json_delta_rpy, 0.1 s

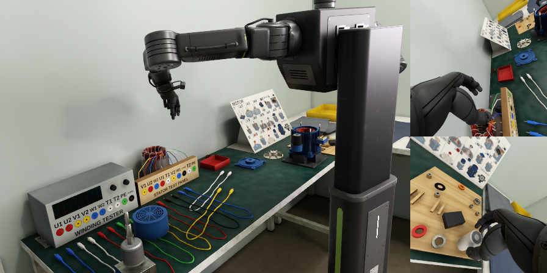R 368 -598 67, 1 0 -100, 99 -11 1, 40, tips 13 14 104, 20 67 105, 5 66 105, -8 34 55, -18 33 50. L 512 318 324, 0 1 -100, -75 66 0, 44, tips 13 -11 105, 20 -68 105, 5 -68 105, -8 -34 55, -18 -33 50. Base. Camera -664 909 627, 81 -50 -29, -54 -84 -8

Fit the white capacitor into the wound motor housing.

{"right": {"position": {"x": -0.1, "y": 0.3, "z": 0.1}, "grip": 0.53}}
